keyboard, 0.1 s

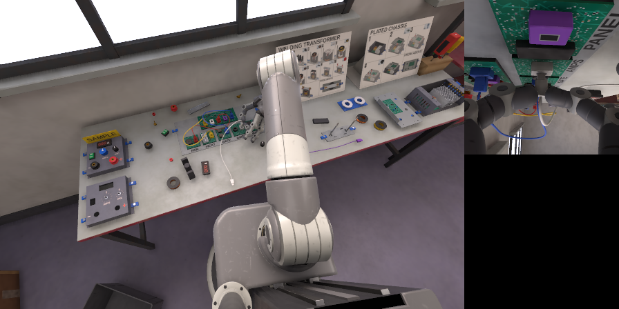R 55 806 641, -69 67 -28, 35 -3 -94, 7, tips 0 -16 158, 30 94 176, 0 14 161, -30 94 176. Base. Camera 853, 0 87 50, 100 0 0

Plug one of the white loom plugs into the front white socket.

> f1 x7
